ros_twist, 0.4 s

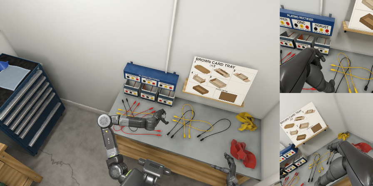R 425 -263 374, 31 85 -42, 94 -34 -1, 96, tips 15 -12 123, 21 106 124, 4 106 125, -13 107 122, -28 104 102. L 561 170 248, 46 -51 -73, -74 -67 0, 39, tips 15 -8 120, 15 -82 115, 6 -44 74, -10 -40 66, -22 -39 60. Base. Camera -168 -120 1602, 48 35 -81, 58 -81 -1

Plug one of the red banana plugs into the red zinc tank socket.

right_twist: {linear: {x: 0.001, y: 0.001, z: 0.000}, angular: {x: 0.00, y: 0.00, z: 0.00}}
right_gripper: {position: 0.096}
right_thumb: {thumb_x: 0.000, thumb_y: 0.000, thumb_z: 0.000}
right_index: {index_x: 0.000, index_y: 0.000, index_z: 0.000}
right_middle: {middle_x: 0.000, middle_y: 0.000, middle_z: 0.000}
right_ring: {ring_x: 0.000, ring_y: 0.000, ring_z: 0.000}
right_little: {little_x: 0.000, little_y: 0.000, little_z: 0.000}
left_twist: {linear: {x: 0.117, y: 0.179, z: -0.172}, angular: {x: 0.16, y: 0.19, z: 0.43}}
left_gripper: {position: 0.016}
left_thumb: {thumb_x: 0.004, thumb_y: -0.033, thumb_z: -0.016}
left_index: {index_x: 0.002, index_y: 0.034, index_z: -0.002}
left_middle: {middle_x: 0.000, middle_y: 0.000, middle_z: 0.000}
left_ring: {ring_x: 0.000, ring_y: 0.000, ring_z: 0.000}
left_little: {little_x: 0.000, little_y: 0.000, little_z: 0.000}
cmd_vel: {linear: {x: 0.000, y: 0.000}, angular: {z: 0.000}}
